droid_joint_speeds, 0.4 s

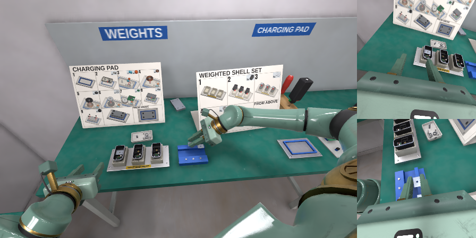R joints 40 70 -61 100 -76 43 -78, 451 -273 59, 30 68 -67, 92 -40 0, 19. L joints 93 37 -126 128 19 -79 -49, 478 96 126, 80 -30 -52, -35 -94 0, 52. Torso joints 336. Base. Head -29 44. Camera 138 -39 576, 63 -34 -70, -48 -88 0

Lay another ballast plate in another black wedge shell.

[0.43, -0.31, -0.25, 0.19, -0.70, -0.02, 0.96, 1.00, -0.01, 0.00, 0.00, -0.01, -0.01, 0.00, 0.00, 0.53, 0.003, 0.000, 0.000, 0.000, 0.00, 0.00]
